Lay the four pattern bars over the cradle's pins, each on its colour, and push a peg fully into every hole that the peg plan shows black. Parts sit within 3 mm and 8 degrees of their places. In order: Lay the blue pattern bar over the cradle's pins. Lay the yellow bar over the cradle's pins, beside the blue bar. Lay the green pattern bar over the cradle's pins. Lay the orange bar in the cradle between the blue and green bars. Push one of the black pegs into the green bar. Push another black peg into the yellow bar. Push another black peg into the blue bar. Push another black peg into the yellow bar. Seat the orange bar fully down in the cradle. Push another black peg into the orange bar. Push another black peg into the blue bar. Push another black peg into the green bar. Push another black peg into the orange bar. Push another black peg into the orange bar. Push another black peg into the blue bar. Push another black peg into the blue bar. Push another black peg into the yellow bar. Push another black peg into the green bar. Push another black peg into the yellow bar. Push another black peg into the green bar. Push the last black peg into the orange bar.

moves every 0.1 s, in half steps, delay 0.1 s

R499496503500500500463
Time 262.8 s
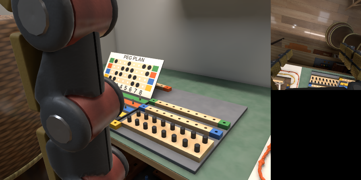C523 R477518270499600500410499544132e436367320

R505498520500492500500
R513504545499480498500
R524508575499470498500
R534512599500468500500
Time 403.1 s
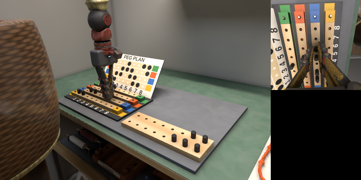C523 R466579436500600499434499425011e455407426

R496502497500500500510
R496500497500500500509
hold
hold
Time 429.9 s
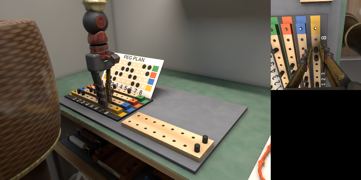C523 R465579424500600499434499425020e461405420

R509462491500500500506
R534464470
R559476448
R577490435
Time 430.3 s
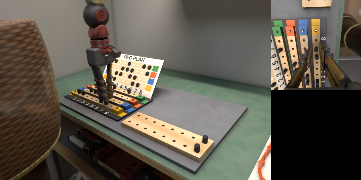C523 R469573420500600499434500425023e464400413

R584496431
R585500428
R581500430
R572500435
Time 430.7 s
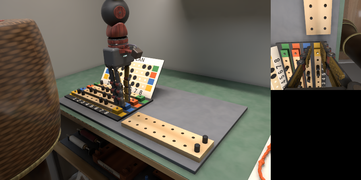C523 R487573406499600500434499425026e476400399

R565498443
R556496452
R541496466
R526496476
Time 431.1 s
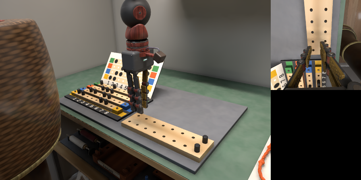C523 R500573394499600500434499425026e481401389

R518498482
R513498485
R506500490
Re555496506
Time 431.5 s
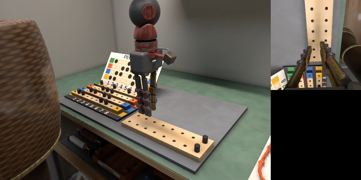C523 R504573391500600500434499425027e483401386

Re552494510
R497496499e551492508
Re553492507
Re553492507
